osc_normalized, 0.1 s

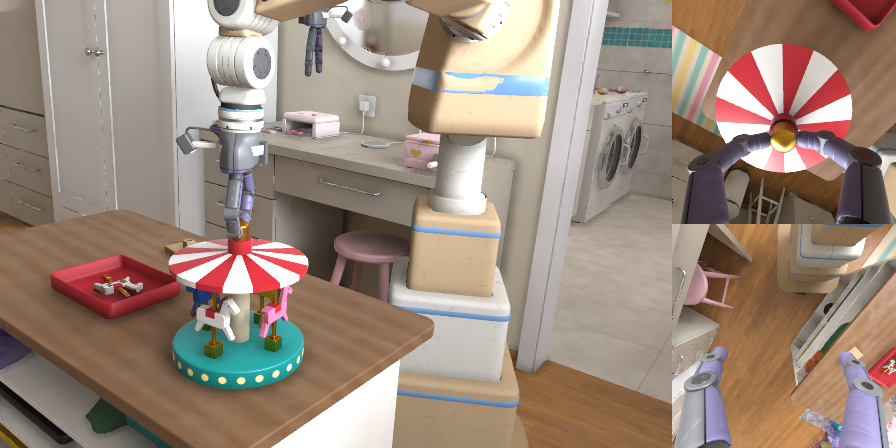R 364 -186 1093, 0 0 -100, 0 100 0, 126, tips 0 -74 146, 0 74 147. L 334 525 901, 0 0 -100, 10 -100 0, 24, tips 0 20 130, 0 -20 131. Base. Camera 96 1317 1177, 12 -95 -30, -99 -14 5

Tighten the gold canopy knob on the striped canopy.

[0.000, 0.000, 0.000, 0.000, 0.000, 0.000, -1.00, 0.000, 0.000, 0.000, 0.000, 0.000, 0.000, 0.002, -0.002, 0.046, 0.000, 0.000, 0.000, 0.42, 0.000, 0.045, 0.001, 0.000, -0.044, 0.001, 0.000, 0.000, 0.000]
